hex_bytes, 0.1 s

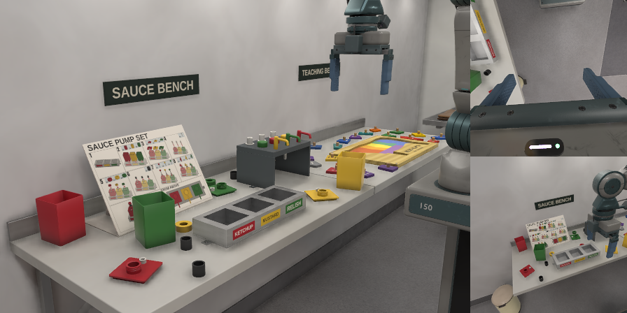R 276 102 1014, 0 100 0, 74 0 -67, 110. Base. Camera 564, 0 25 97, 100 1 0

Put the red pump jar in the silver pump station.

80080080080080080000094E7F975B
